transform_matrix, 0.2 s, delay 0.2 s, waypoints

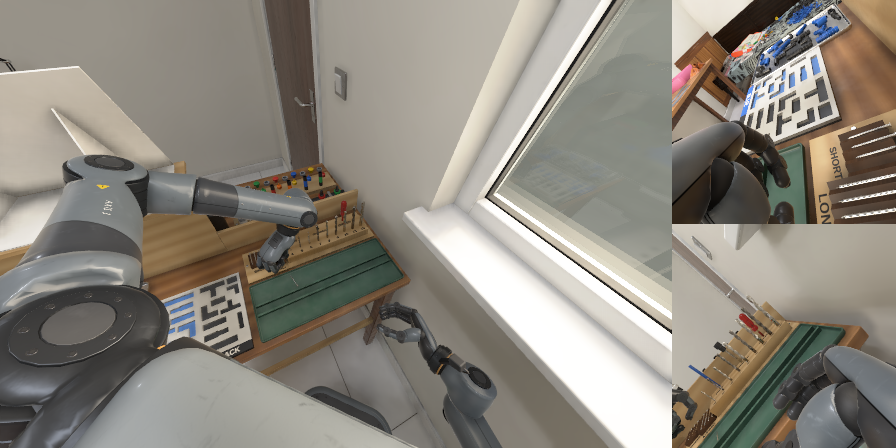R 363 -19 58, -9 98 -17, 99 6 -16, 30, tips 17 23 123, 26 70 125, 6 70 124, -15 70 121. L 412 330 61, 0 -1 -100, 93 -37 0, 4, tips 17 -32 107, 25 -61 109, 6 -44 75, -13 -40 66. Base. Head 20 48. Camera 124 27 666, 63 23 -74, 34 -94 0
right matrix: 0.147 0.985 -0.086 0.363 0.186 0.057 0.981 -0.019 0.972 -0.160 -0.174 0.058; gripper: 0.030; thumb: 0.017 0.023 0.123; index: 0.026 0.070 0.125; middle: 0.006 0.070 0.124; ring: -0.015 0.070 0.121
left matrix: 0.371 0.928 -0.003 0.412 0.928 -0.371 -0.010 0.330 -0.011 0.001 -1.000 0.061; gripper: 0.004; thumb: 0.017 -0.032 0.107; index: 0.025 -0.061 0.109; middle: 0.006 -0.044 0.075; ring: -0.013 -0.040 0.066
base: 0.000 0.000 0.000
head: 0.352 0.838

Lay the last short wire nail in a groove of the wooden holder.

right matrix: 0.149 0.985 -0.086 0.363 0.190 0.057 0.980 -0.019 0.970 -0.162 -0.178 0.058; gripper: 0.031; thumb: 0.017 0.023 0.124; middle: 0.006 0.070 0.125; ring: -0.015 0.071 0.121
left matrix: 0.243 0.970 -0.015 0.394 0.970 -0.243 -0.029 0.262 -0.032 -0.008 -0.999 0.036; gripper: 0.005; thumb: 0.017 -0.031 0.107; middle: 0.006 -0.044 0.074
head: 0.348 0.837
